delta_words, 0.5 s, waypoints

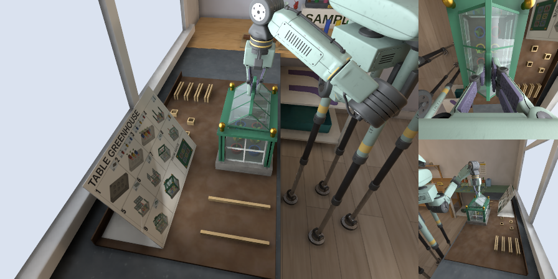R 134 473 730, -4 100 3, -98 -4 19, 12. Base. Camera 750, -2 69 72, 100 2 0

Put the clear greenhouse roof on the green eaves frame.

R left 3 down 6 away 4 tipnear 2 tipright 2 close 12 B500500500
